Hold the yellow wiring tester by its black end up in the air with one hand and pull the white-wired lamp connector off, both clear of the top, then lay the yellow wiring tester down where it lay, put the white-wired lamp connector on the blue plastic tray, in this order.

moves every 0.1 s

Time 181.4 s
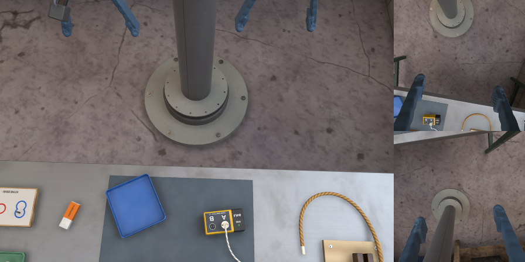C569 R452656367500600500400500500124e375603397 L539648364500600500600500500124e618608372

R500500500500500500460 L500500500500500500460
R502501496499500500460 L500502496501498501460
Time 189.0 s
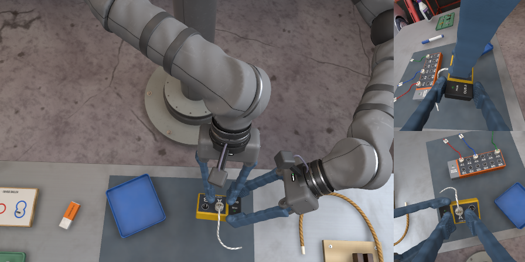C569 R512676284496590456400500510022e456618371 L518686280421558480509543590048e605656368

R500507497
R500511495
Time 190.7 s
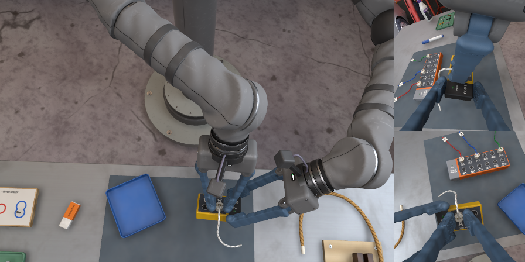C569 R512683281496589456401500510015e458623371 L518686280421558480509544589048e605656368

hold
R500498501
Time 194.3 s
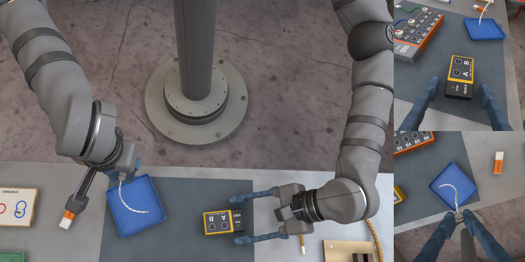C569 R463679296500600500402500519015e425616370 L522710276424564492490500600074e593659362

R501507500 L505492501
R501515500 L510483502
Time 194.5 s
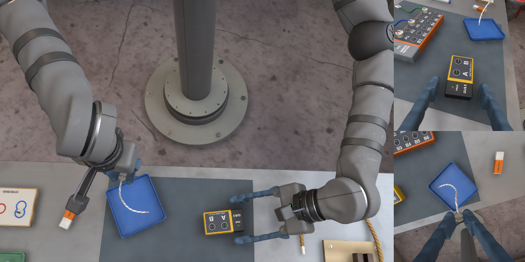C569 R463680296500600500402500519015e425616370 L522709276424564492490500600074e593659362

R502527500 L518469504
R503535499e501524499 L522460507
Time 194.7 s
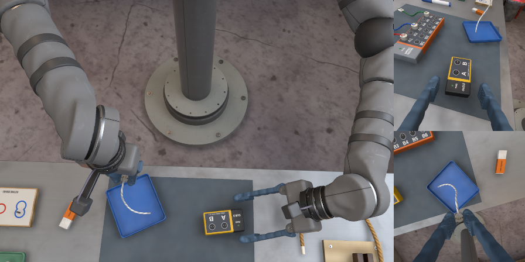C569 R463685296500600500402500518015e425618370 L526703277424564492490500599074e596657363

R503540497 L526454512
R504542494 L525453516
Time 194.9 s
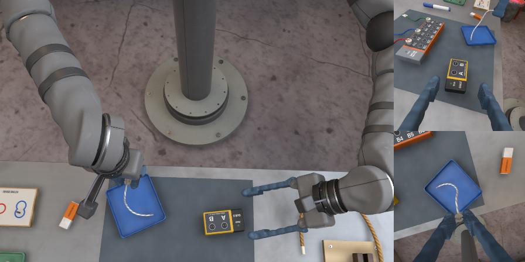C569 R464691295500600500402500519015e426622370 L530696279424564492490501599074e601654364

R504542491 L523456518
R504542490 L520461518
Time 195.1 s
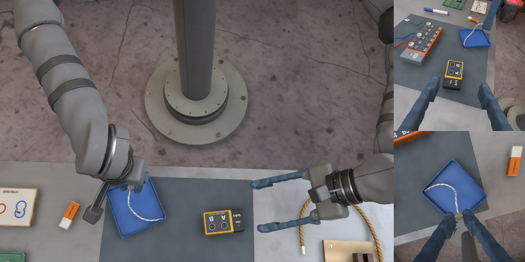C569 R465697294500600501402500519015e429626370 L533690281424564492490501599074e607651367

R504539491e526514499 L515470515
R503534493e525505499 L511479511501501500500
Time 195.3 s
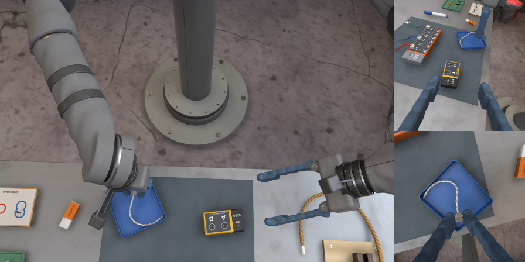C569 R465703293500600501402500518015e433630369 L536685284424564492490501599074e611649369

R502526495e520499499 L506488507
R500519496e514498500 L503494503
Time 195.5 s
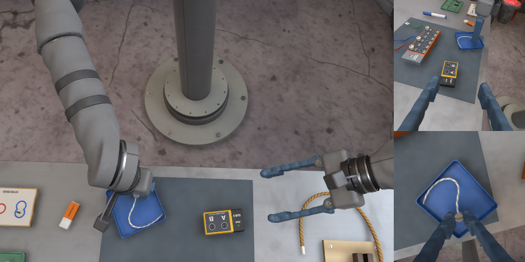C569 R466709292500600500402500518015e437630369 L537682286424564492490500600074e612648370

R500512497e509499500
R500507498499500500510e505499500
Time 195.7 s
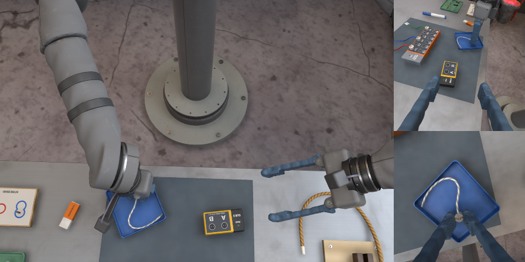C569 R466711292500600500402500519015e439630369 L537682286424564493490500600074e612648370

Re503499500
R500502500
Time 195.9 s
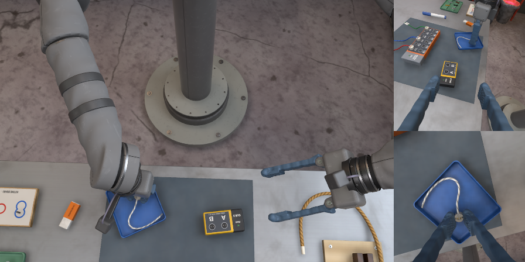C569 R466712292500600500402500518015e440630369 L537681286424564493491500600074e612648370

hold
hold
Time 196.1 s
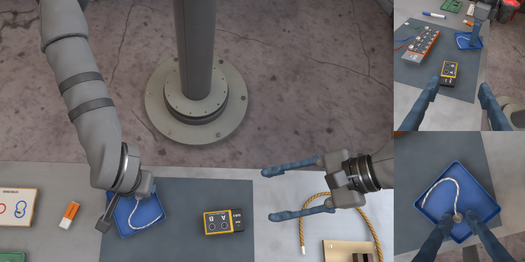C569 R466712291500600499402500518025e440629369 L537681286424564493491500600074e612648369

hold
hold
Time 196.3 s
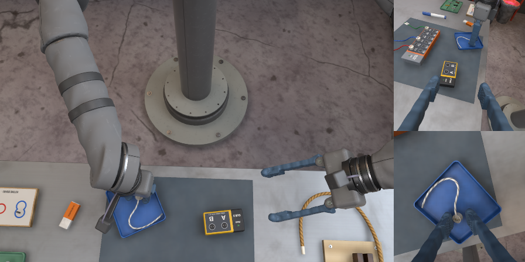C569 R466712291500600499402500518025e440629369 L537681286424564493491500600074e612648369

hold
R500492500
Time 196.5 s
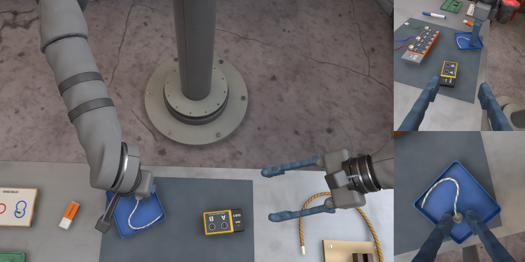C569 R466712292500600499402500518025e440629369 L537681286424564493491500600074e612648369

R500480502
R502461507
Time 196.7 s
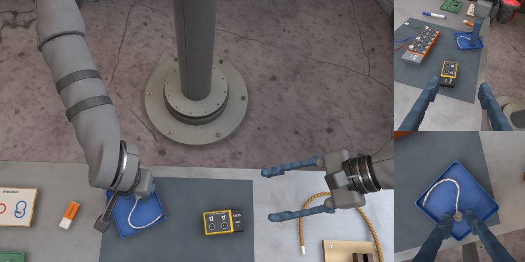C569 R466710292500600499402500518025e439628369 L537682286424564493491500600074e612648369

R503447514500500500540
R504444520501500500540
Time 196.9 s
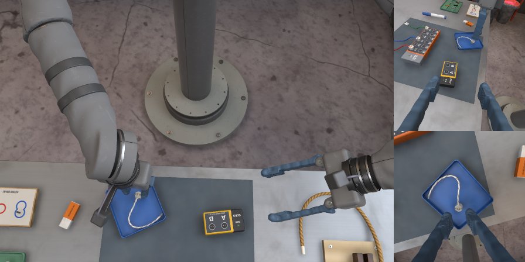C569 R466699294500600499402500518025e434621369 L537681286424564493491500600074e612648369

R504449524501500500540
R504461522501500500540
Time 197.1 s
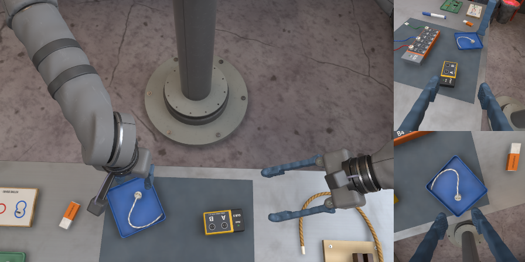C569 R467691298499600499402500518060e429613370 L537681286424564493491500600074e612648369

R503472518501500499528
R502484511
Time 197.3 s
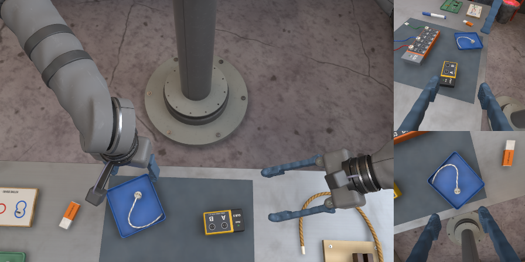C569 R468687300500600499402500518074e425608371 L537681286424564493491500600074e612648369

R501492506
hold
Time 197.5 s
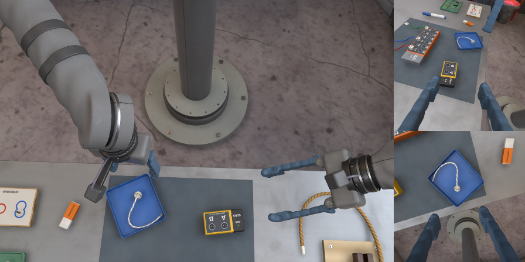C569 R468686301500600500402500518074e424607372 L537681286424564493491500600074e612648369

hold
hold
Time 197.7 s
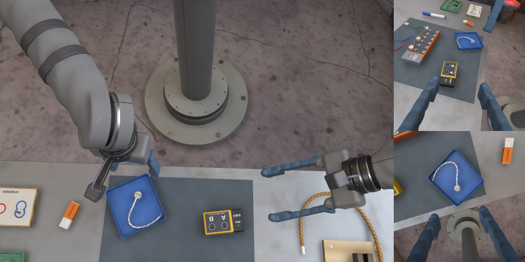C569 R468686302500600500402500518074e424607372 L537681286424564493491500600074e612648369

hold
hold
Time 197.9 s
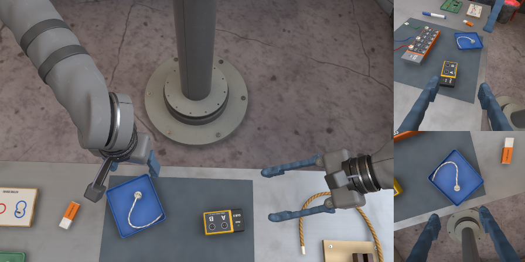C569 R468686301500600500402500518074e424607372 L537681286424564493491500600074e612648369

hold
hold
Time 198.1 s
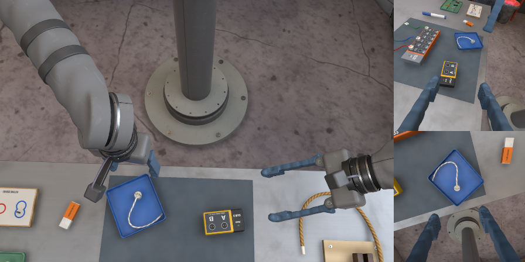C569 R468686301500600500402500518074e424607372 L537681286424564493491500600074e612648369

hold
hold
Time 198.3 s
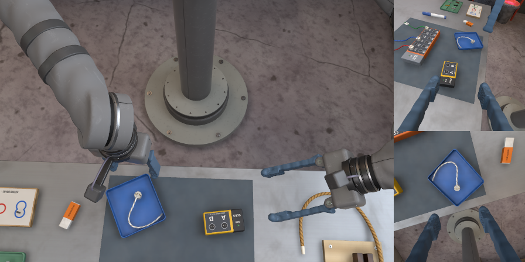C569 R468686301500600500402500518074e424607372 L537681286424564493491500600074e612648369

done
